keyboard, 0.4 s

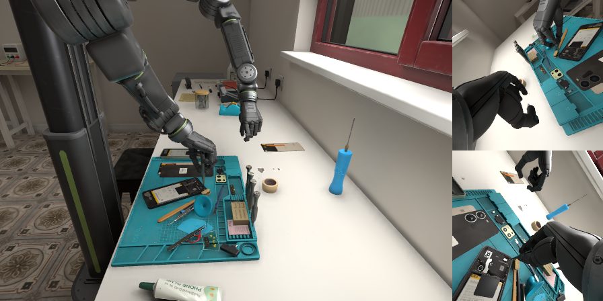R -54 357 592, 4 100 -8, 96 -1 29, 1, tips 13 30 105, 19 39 105, 6 46 106, -8 35 52, -18 33 47. L 65 335 743, -6 100 0, -19 -1 98, 14, tips 14 -21 91, 14 -59 92, 5 -37 63, -8 -33 55, -18 -33 50. Base. Camera 1180, 1 45 89, 100 -2 0

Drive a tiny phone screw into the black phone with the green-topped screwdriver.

R> d2 w1 e20 x1 thumb -1 0 0 L> x1
